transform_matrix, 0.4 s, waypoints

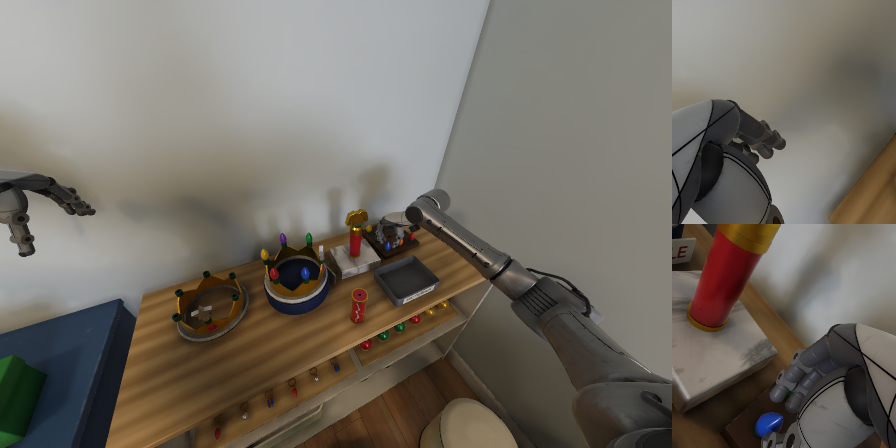R 729 -273 60, 0 -1 -100, 76 65 -1, 27, tips 15 30 134, 26 73 135, 7 73 135, -11 43 71. L 546 486 342, 0 0 -100, -100 0 0, 104, tips 9 10 133, 25 -112 135, 6 -113 135, -11 -113 131. Base. Camera 141 -9 614, 79 -9 -61, -12 -99 0
right matrix: -0.650 0.760 -0.003 0.729 0.760 0.650 -0.006 -0.273 -0.002 -0.006 -1.000 0.060; gripper: 0.027; thumb: 0.015 0.030 0.134; index: 0.026 0.073 0.135; middle: 0.007 0.073 0.135; ring: -0.011 0.043 0.071
left matrix: 0.000 -1.000 -0.002 0.546 -1.000 0.000 0.001 0.486 -0.001 0.002 -1.000 0.342; gripper: 0.104; thumb: 0.009 0.010 0.133; index: 0.025 -0.112 0.135; middle: 0.006 -0.113 0.135; ring: -0.011 -0.113 0.131
base: 0.000 0.000 0.000

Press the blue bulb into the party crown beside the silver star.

right matrix: -0.640 0.768 -0.003 0.728 0.768 0.640 0.000 -0.272 0.002 -0.003 -1.000 0.044; gripper: 0.017; thumb: 0.016 0.034 0.133; index: 0.026 0.067 0.135; middle: 0.007 0.068 0.136; ring: -0.011 0.043 0.072
left matrix: 0.000 -1.000 -0.001 0.545 -1.000 0.000 0.001 0.486 -0.001 0.001 -1.000 0.342
base: 0.001 -0.001 0.000
